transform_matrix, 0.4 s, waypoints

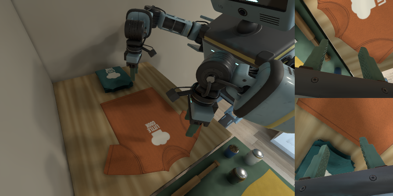R 557 -173 156, 0 0 -100, 59 81 0, 56. L 517 193 179, -1 -1 -100, -58 -81 1, 56. Base. Camera 784 356 536, -38 -63 -68, -89 45 8
right matrix: -0.810 0.586 -0.004 0.557 0.586 0.810 0.000 -0.173 0.003 -0.002 -1.000 0.156; gripper: 0.056
left matrix: 0.812 -0.584 -0.010 0.517 -0.584 -0.812 -0.008 0.193 -0.003 0.013 -1.000 0.179; gripper: 0.056
base: 0.000 0.000 0.000

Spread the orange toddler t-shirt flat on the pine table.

right matrix: -0.449 0.894 -0.004 0.634 0.894 0.449 -0.002 -0.167 0.000 -0.005 -1.000 0.090
left matrix: 0.448 -0.894 -0.001 0.599 -0.894 -0.448 -0.006 0.212 0.005 0.004 -1.000 0.099
